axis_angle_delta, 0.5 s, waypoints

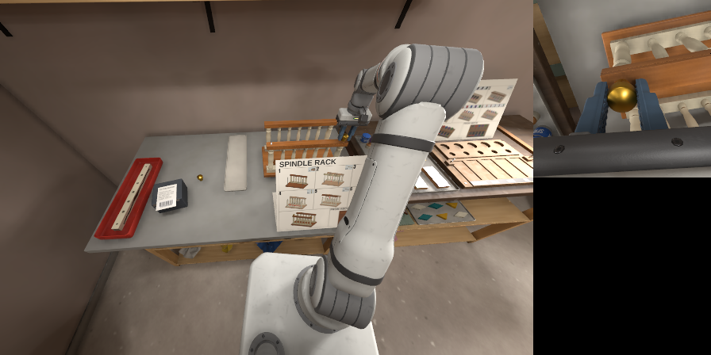R 621 -126 221, 0 0 -100, -4 100 0, 26. Base. Camera -1 156 706, 62 5 -79, 8 -100 0

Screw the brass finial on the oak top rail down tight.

position: 0.0 0.0 0.1; rotation: -0.01 -0.01 1.00 62.7; gripper: 4.1
base: 0.0 0.0 0.0
